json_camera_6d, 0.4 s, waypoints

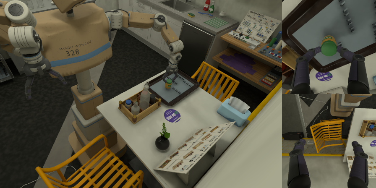R -397 -23 740, -6 69 72, 77 -43 48, 126, tips 0 -74 146, 0 74 147. L 224 -105 1384, -6 69 72, 98 -10 18, 39, tips 0 28 145, 0 -27 146. Base. Camera 1947, 6 -69 -72
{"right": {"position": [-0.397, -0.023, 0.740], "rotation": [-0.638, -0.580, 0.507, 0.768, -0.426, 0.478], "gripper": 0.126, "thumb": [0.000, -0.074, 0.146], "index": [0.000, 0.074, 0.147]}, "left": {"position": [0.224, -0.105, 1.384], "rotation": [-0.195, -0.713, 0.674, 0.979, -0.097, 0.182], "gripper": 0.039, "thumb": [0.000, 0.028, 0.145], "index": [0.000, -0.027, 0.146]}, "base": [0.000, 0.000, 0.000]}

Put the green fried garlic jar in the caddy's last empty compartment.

{"right": {"position": [-0.397, -0.023, 0.740], "rotation": [-0.638, -0.580, 0.507, 0.768, -0.427, 0.478], "gripper": 0.126, "thumb": [0.000, -0.074, 0.146], "index": [0.000, 0.074, 0.147]}, "left": {"position": [0.165, -0.133, 1.335], "rotation": [-0.195, -0.713, 0.673, 0.979, -0.096, 0.183], "gripper": 0.024, "thumb": [0.000, 0.003, 0.136], "index": [0.000, 0.007, 0.132]}, "base": [0.000, 0.000, 0.000]}
